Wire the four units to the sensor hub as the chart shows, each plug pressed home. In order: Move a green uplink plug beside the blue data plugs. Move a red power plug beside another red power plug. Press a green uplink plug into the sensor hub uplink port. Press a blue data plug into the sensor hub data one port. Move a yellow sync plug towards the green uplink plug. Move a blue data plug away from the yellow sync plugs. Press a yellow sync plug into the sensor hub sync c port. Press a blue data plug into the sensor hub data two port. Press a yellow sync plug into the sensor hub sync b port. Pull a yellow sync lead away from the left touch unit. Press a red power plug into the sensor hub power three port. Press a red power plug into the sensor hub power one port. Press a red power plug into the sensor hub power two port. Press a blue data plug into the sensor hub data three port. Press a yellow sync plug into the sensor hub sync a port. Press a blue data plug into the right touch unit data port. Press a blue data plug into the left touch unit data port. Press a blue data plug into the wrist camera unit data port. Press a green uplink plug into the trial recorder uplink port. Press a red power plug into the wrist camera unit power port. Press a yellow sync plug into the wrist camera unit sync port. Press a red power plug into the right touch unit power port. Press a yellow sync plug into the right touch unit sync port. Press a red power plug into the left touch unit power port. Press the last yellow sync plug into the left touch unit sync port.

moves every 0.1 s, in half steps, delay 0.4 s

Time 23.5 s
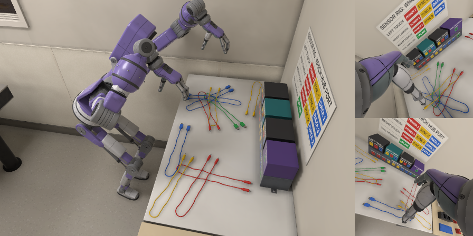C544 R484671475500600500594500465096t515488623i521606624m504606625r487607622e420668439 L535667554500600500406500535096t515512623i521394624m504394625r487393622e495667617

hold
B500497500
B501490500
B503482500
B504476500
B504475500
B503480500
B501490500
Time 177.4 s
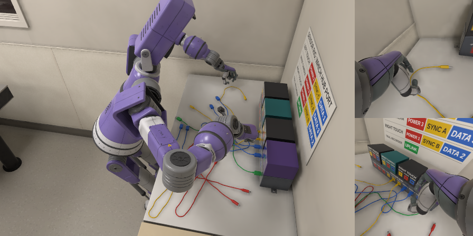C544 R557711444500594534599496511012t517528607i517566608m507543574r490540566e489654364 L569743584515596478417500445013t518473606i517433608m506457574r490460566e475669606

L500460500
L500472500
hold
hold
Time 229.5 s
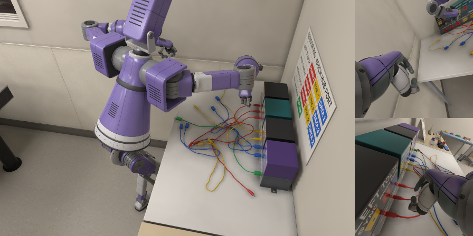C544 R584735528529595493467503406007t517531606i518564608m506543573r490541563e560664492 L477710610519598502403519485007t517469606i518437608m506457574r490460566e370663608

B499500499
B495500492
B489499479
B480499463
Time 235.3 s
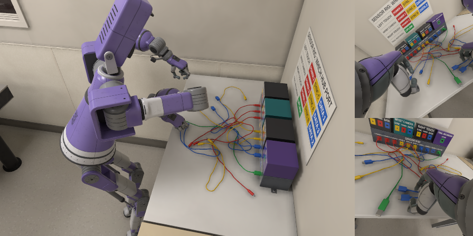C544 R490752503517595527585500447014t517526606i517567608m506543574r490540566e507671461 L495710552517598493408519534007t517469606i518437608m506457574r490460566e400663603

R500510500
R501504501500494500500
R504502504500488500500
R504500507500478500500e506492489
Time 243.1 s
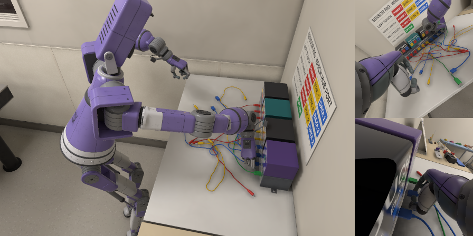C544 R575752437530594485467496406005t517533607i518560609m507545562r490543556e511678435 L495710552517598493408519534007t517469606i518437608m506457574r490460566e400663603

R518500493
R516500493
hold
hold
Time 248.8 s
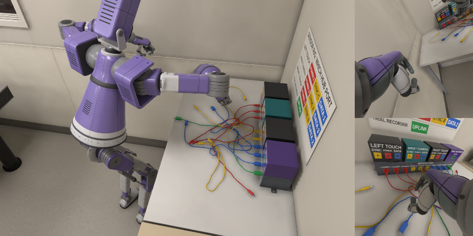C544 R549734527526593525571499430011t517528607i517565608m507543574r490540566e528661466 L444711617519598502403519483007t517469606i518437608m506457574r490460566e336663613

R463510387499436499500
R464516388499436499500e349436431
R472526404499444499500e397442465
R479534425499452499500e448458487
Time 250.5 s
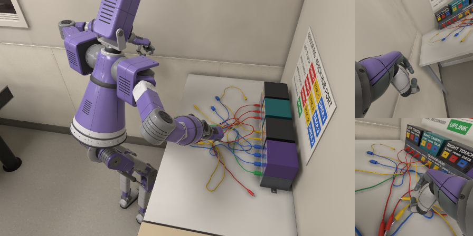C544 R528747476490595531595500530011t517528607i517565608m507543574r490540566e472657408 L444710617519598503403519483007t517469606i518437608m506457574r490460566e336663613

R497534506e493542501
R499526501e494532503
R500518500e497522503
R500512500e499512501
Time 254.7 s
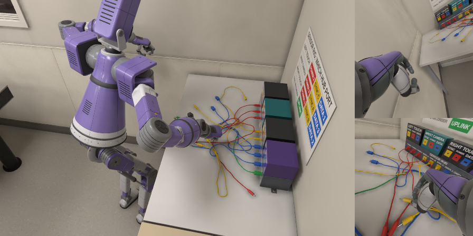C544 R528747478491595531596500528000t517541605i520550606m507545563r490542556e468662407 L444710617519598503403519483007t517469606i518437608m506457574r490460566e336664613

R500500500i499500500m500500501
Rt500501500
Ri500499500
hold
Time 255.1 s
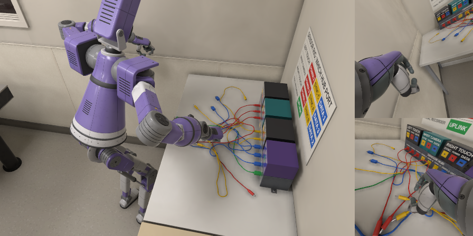C544 R528746474490595531595500530013t517527607i518567608m506543574r490540565e469656408 L444710617519598503403519483007t517469606i518437608m506457574r490460566e336664613

R500500503
Rt500501500
Ri500499500
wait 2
R496506507500502500500
R493514516500506500500
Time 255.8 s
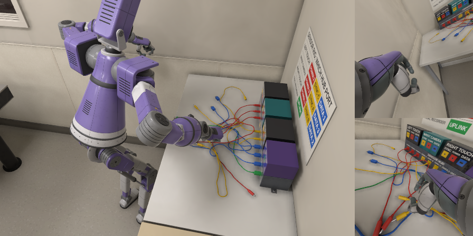C544 R528746475490595531595500530011t517528607i518566608m506543574r490540566e469656408 L444710617519598503403519483007t517469606i518437608m506457574r490460566e336664613

R489524525500508500500
R489530531500510500500
R490534527500508500500
R492536523501506499500
R493534513
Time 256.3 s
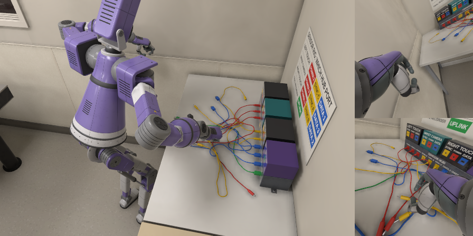C544 R526749478491595531596500527011t517529607i518565608m506543574r490540566e467664407 L444710617519598503403519483007t517469606i518437608m506457574r490460566e336664613

R497528506500502500500
R500520500
R500512500
hold
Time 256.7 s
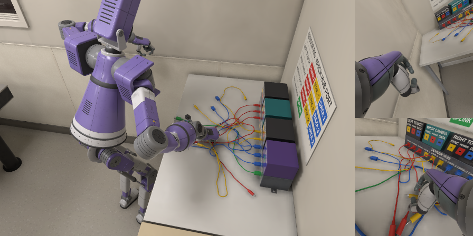C544 R525756482493594532597499522011t517529607i518565608m506543574r490540566e464676408 L444710617519598503403519483007t517469606i518437608m506457574r490460566e336664613

hold
R500502500
hold
hold
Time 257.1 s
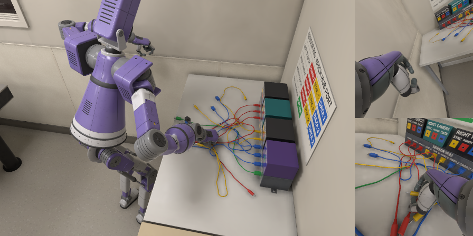C544 R525758483493594532598500522011t517529607i518565608m506543574r490540566e464678408 L444710617519598503403519483007t517469606i518437608m506457574r490460566e336664613

hold
R503500503t501501500i500498500
Rt500504500i500495500
R503502503i500494500
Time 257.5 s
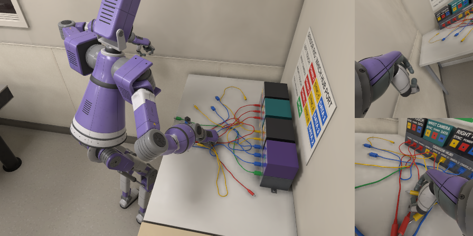C544 R525758483493595532598500522011t517529606i518565608m506543574r490540566e464678408 L444710617519598503403519483007t517469606i518437608m506457574r490460566e336664613

R501502501t500504500i501494500
Ri501494500
R500500500t500503500i501494500
R500496500t500503500i501494500
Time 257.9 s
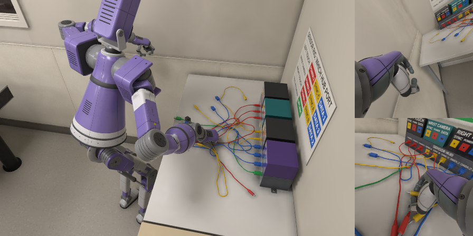C544 R525758483493595532598500522008t518530607i518563608m506543574r490540566e465678408 L444710617519598503403519483007t517469606i518437608m506457574r490460566e336664613

R500490500t500503498i501495497
R500478500t502514492i503486490m500500497r500500497
R500468500t503523485i505479483
R500464500t503524484i505478483m500500497r500500497e494476494
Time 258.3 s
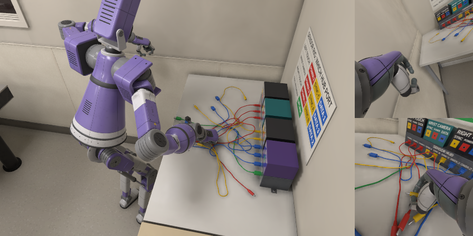C544 R525758483493595532598500522002t518533607i519556609m506543574r490540566e465678408 L444710617519598503403519483007t517469606i518437608m506457574r490460566e336664613

R501466501m500500497r500500497
R500478500t503523485i505479484m500500497r500500497
Rm500500497
R500500500m500500497r500501497
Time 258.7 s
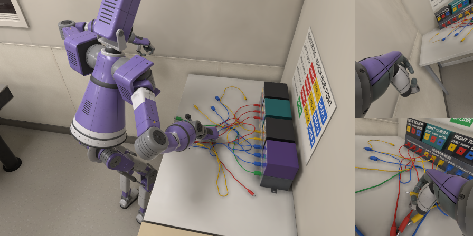C544 R525753483493595532598500522000t518534606i519554607m506543572r490540563e465674408 L444710617519598503403519483007t517469606i518437608m506457574r490460566e336664613

hold
R500498500500502500500m500500497r500501497
R500484500500506500500
R504468501501514501500m500500497r500501498
R514452508501528501500
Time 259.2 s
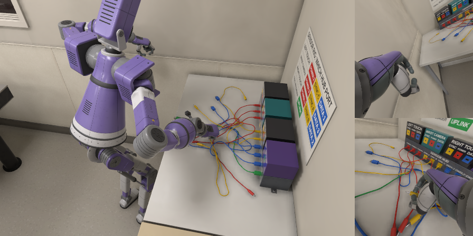C544 R525750483493594532598500522000t518535606i519555608m506544567r490541559e464672407 L444710617519598503403519483007t517469606i518437608m506457574r490460566e336664613

R525448514500544503500
R538454521501556504500m500501499r500501499e527562516
R547466524503562506500e561566527
R557478528504566504500
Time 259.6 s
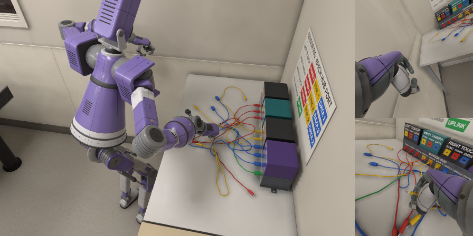C544 R526747483494594533598500517000t518535606i519555608m506544565r490541557e463672407 L444710617519598503403519483007t517469606i518437608m506457574r490460566e336664613

R558488530503568503500e632508546
R559490531503566503500e653456556
R561496530503568503500e661420573
R561500530503568503500e650408593
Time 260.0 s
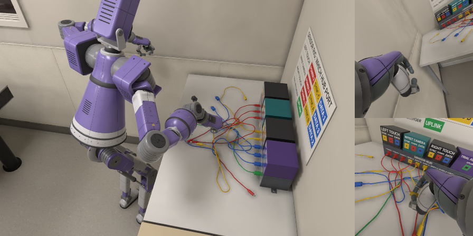C544 R533737487504594535598503481000t518535606i519555608m506544563r490543556e468682410 L444710617519598503403519483007t517469606i518437608m506457574r490460566e336663613

R561498530504568501500e629414606
R564500532504568501500e605426616
R564504532504568501500e581454612 Le501502499
R562510531504566499500e560480602
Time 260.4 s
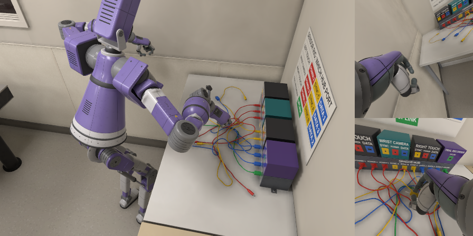C544 R547735493520593532574507433000t518535606i519555608m506545563r490543556e504673426 L444710617519598503403519483007t517469606i518437608m506457574r490460566e337664613

R565518531506566500500e550496603
R571530525506564500500
R574542520504560499500
R566550510503548497500
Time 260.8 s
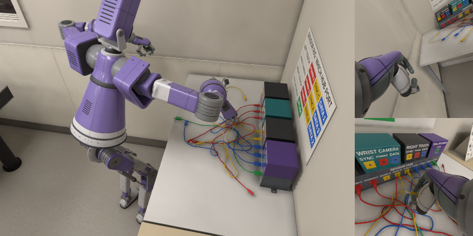C544 R561736499532592522534510407000t518535606i519555608m506545563r490543556e522662449 L444710617519598503403519483007t517469606i518437608m506457574r490460566e336664613

R554552503503532497500
R537542497501518499500
R521528496
R510512496t503524484i505477483
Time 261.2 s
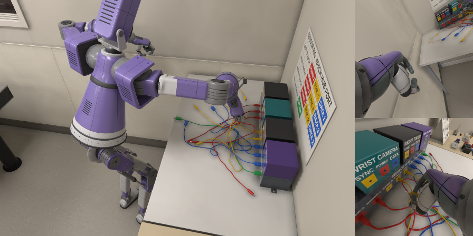C544 R574742503539592510494513401000t518535606i519555608m506545563r490543556e528663465 L444710617519598503403519483007t517469606i518437608m506457574r490460566e336664613

hold
hold
hold
hold
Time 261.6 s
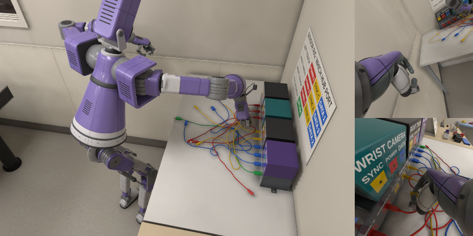C544 R582751503541591504478514403000t518535606i519555608m506545563r490543556e530668475 L444710617519598503403519483007t517469606i518437608m506457574r490460566e336664613

R500500500500502500500
hold
hold
hold
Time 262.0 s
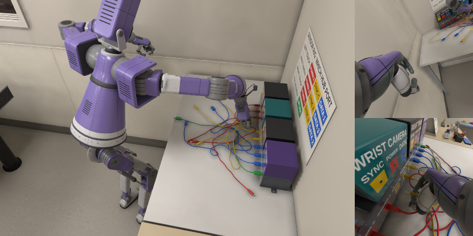C544 R583751503541591505479514403000t518535606i519554608m506545563r490543556e530668475 L444710617519598503403519483007t517469606i518437608m506457574r490460566e336664613

hold
R507500499500500503500
R513502496501502507500
R516502496503504508500
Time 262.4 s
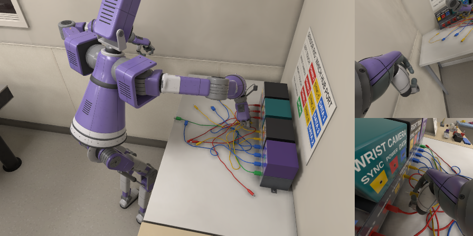C544 R583751503541591504478514403000t518535606i519554608m506545563r490543556e530668476 L444710617519598503403519483007t517469606i518437608m506457574r490460566e336664613

R516502496503504508500
R516502496501504507500
R516504496501504507500
R513502496
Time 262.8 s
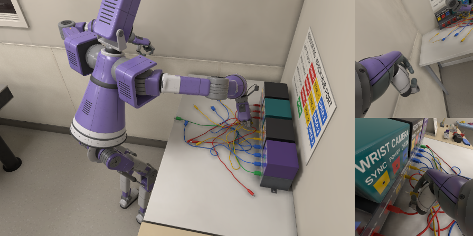C544 R584751503539592504477514404000t518535606i519554608m506545563r490543556e530669476 L444710617519598503403519483007t517469606i518437608m506457574r490460566e336664613

R510500496500500503500
R508500497
R507500499
R508500497
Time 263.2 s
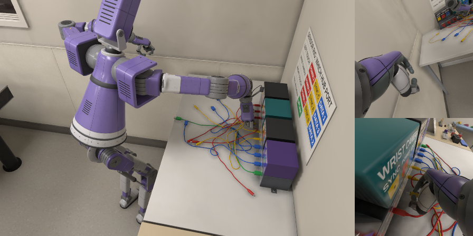C544 R587752502534594505474514405000t518535606i519554608m506545563r490543556e530670479 L444710617519598503403519483007t517469606i518437608m506457574r490460566e336664613

R508500497
hold
R504500499
hold
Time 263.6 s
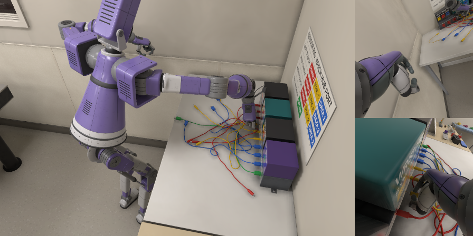C544 R589752501532594505473514405000t518535606i519554608m506545563r490543556e530671481 L444710617519598503403519483007t517469606i518437608m506457574r490460566e336664613

hold
R508498497501506501500
R516498496500510503500
R518498496500512503500
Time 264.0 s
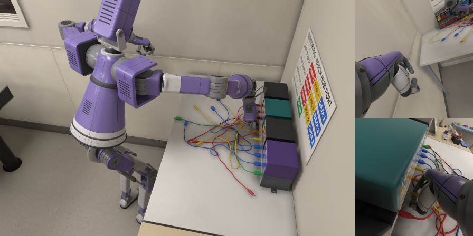C544 R590752501532594505473514405000t518535606i519554608m506545563r490543556e530671481 L444710617519598503403519483007t517469606i518437608m506457574r490460566e336664613

R517498494501510501500
R521498493501506499500
R523500491
R521500493
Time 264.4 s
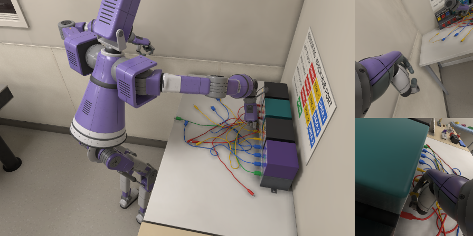C544 R591752500532595504470514406000t517535606i519555608m506545563r490543556e530671483 L443710617519598503403519483007t517469606i518437608m506457574r490460566e336664613

hold
hold
hold
hold
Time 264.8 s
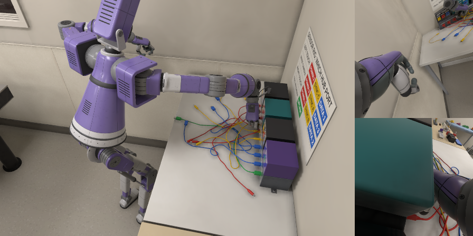C544 R592752500531595503466514407000t513536606i519555608m506545563r490543556e530673486 L443710617519598503403519483007t517469606i518437608m506457574r490460566e336664613

R511500494
R508502494
R510502496
R514502494
R517502494
R521502493
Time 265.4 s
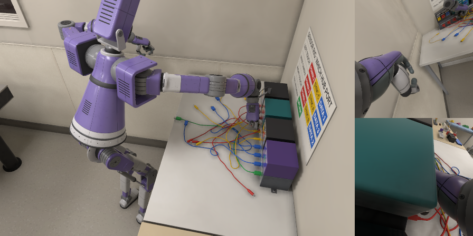C544 R592752500531595503466514407000t513536606i519555608m506545563r490543556e530673486 L443710617519598503403519483007t517469606i518437608m506457574r490460566e336664613

hold
R518502493
hold
hold
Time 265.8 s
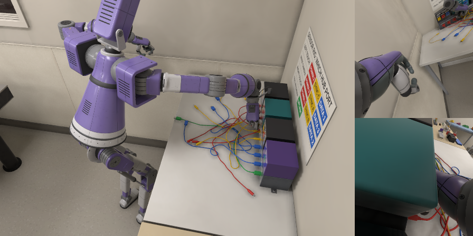C544 R592752500531595503465514407000t513536606i519555608m506545563r490543556e530673486 L443710617519598503403519483007t517469606i518437608m506457574r490460566e336664613

R508502497499498496500
R499500499497496492500
R499502499497492492500
R499502499497492492500
R500502497497492492500
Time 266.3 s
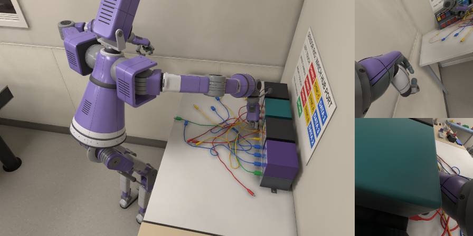C544 R593752500531595503466514407000t512537605i519555608m506545563r490543556e530674487 L443710617519598503403519483007t517469606i518437608m506457574r490460566e336664613

R500502497499492493500
R500502497499494496500
hold
hold
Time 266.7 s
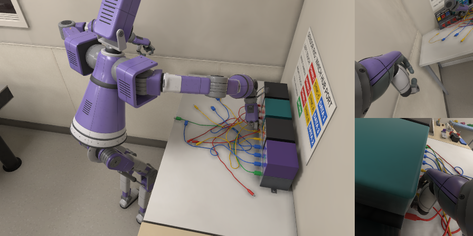C544 R592752500537593502470514406000t514536606i519555608m506545563r490543556e530672483 L444710617519598503403519483007t517469606i518437608m506457574r490460566e337664613

hold
Rt505518490i503483488m500500502r500499502
Rt504506497i501497496m500499507r500499505
Rt503496501i499507499m500498508r500496507
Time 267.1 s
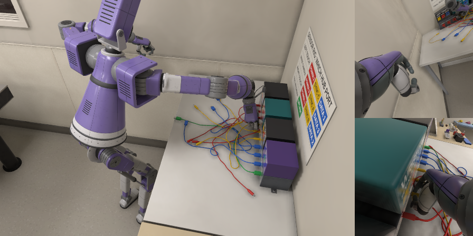C544 R592752500540592502474514404000t514536606i519555608m506545563r490543556e530671481 L444711617519598503403519483007t517469606i518437608m506457574r490460566e336664613

Rt503495502i499509500m500500506r500498507
Rt503495502i498509500m500500506r500499506
Rt502496500m500500502
Rt501499499m500500502
Rt500501499i499504501m500500501
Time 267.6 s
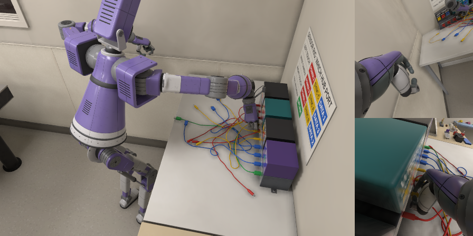C544 R592752500540592503474514404002t516534606i519558607m506543570r490540561e530671481 L444711617519598503403519483007t517469606i518437608m506457574r490460566e336664613

Rt499502499
hold
R494500500501498504500
R490500504504494510500
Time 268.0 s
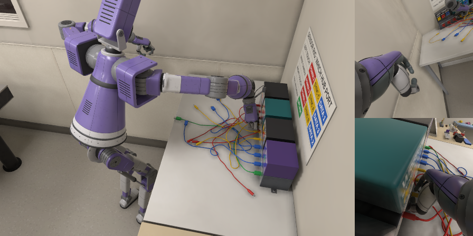C544 R592752500540592502475514404009t518529607i518563607m506543573r490540566e530671481 L444711617519598503403519483007t517469606i518437608m506457574r490460566e336664613

R487498507506492514500i499502501
R489498506504494513500i499501501
R493498504503496508500
R497500503i500498500
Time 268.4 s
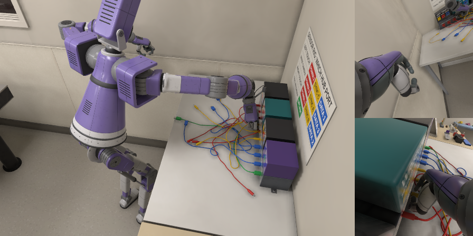C544 R591752501537593504476514404008t517531606i518565607m506543574r490540566e530671481 L444711617519598503403519483007t517469606i518437608m506457574r490460566e336664613

hold
hold
hold
Rt500504501i501495500
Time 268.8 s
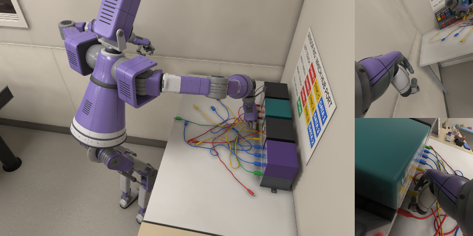C544 R589752501531595507478514403008t517531606i517566608m506543574r490540566e530670480 L444710617519598503403519483007t517469606i518437608m506457574r490460566e336664613

hold
Rt500503500i501494499
Rt500502500i500494500
Ri500499500
Rt500500498i500497498
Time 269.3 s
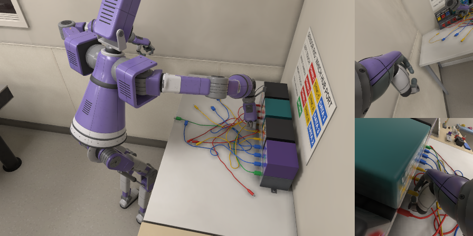C544 R589752502531595507478514403005t517533606i518562608m506543574r490540566e530670480 L444710617519598503403519483007t517469606i518437608m506457574r490460566e336664613

Rt502511493i503487492m500500498r500500498
Rt503519487i505480486m500500497r500500497
Rt503522486i505478485m500500497
Rm500500497r500500497
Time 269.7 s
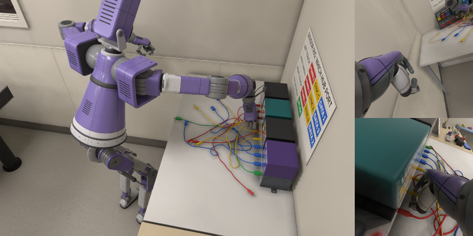C544 R589752502531595507478514403001t517535607i518559609m506543574r490540566e530670480 L444710617519598503403519483007t517469606i518437608m506457574r490460566e336664613

Rm500500497r500500497
Rt503522486i505478484m500500497
R503500500500504500500t503522485m500500497r500500497
R506498500500512500500
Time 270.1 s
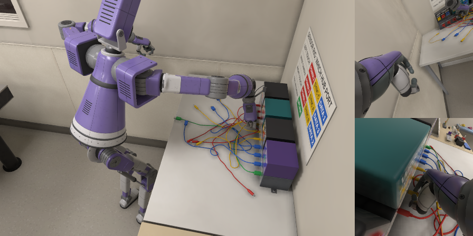C544 R589752502531595507478514403000t518536605i519556607m506543571r490540563e530670480 L444710617519598503403519483007t517469606i518437608m506457574r490460566e336664613

R508498500500518500500t503523485i505477483m500500497r500501497
R511498497500518500500
R514500497500514500500m500500497r500501498
R516500496
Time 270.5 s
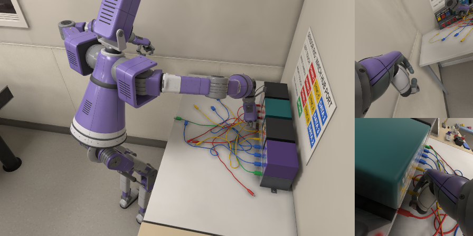C544 R589752502531595506476514404000t517537606i519556608m507543568r490540560e530670480 L444710617519598503403519483007t517469606i518437608m506457574r490460566e336664613

R517500494
R520500494m500501499r500501499
R520500494
hold
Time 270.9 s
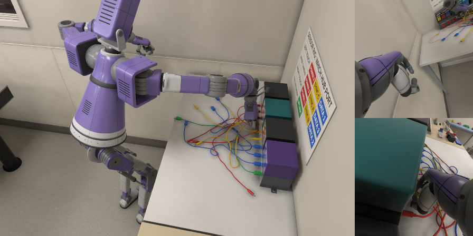C544 R590751502531595503466514407000t515537606i519557609m507543564r490541557e530672485 L443710617519598503403519483007t517469606i518437608m506457574r490460566e336664613

hold
hold
R504500499i506476482m500501500r500501500
R497500500t506517489i504481487m500500502r500500501
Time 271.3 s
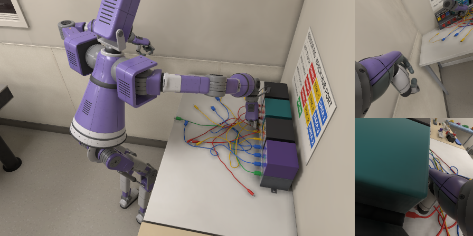C544 R591751501531595503466514407000t514538606i518557609m507544563r490542556e530673486 L443710617519598503403519483007t517469606i518437608m506457574r490460566e336664613

R497500500t504505496i501494494m500500506r500499505
R497498500t503495501i500505498m500499509r500498508
R497492500499500499500t502493502i499507499m500499509r500500507
R493482501t502493503i499507500r500499505
